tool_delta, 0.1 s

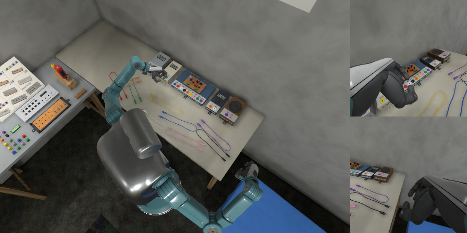R 338 1264 294, -32 87 39, 78 0 63, 9, tips 18 30 107, 18 64 108, 6 43 74. L -133 1264 894, 30 87 -39, -80 0 -61, 8, tips 18 -30 106, 18 -64 108, 6 -43 74. Base. Camera 1527, -3 90 44, 100 3 0

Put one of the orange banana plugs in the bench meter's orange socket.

R500500500t500500500i500500500m500500500 L470510503504500492501t500500500i500500500m500500501 B500500500
